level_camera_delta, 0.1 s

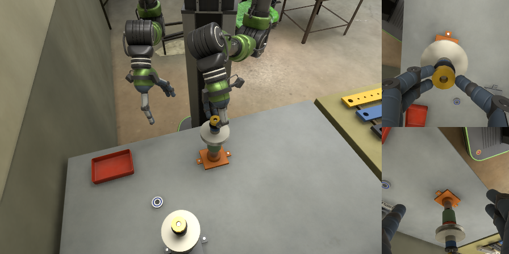R -133 553 534, 29 95 -12, 41 0 91, 117, tips 0 -68 146, 12 66 147, -12 66 147. L 47 536 452, 0 100 0, 38 0 -92, 29, tips 0 22 144, 12 -23 146, -12 -25 147. Base. Camera 776, -4 78 62, 100 6 0

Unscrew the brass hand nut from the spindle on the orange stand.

R500500499500500500501t500500500i500500500m500500500 L505504505501507499527t500519501i500482500m500485500 B500500500
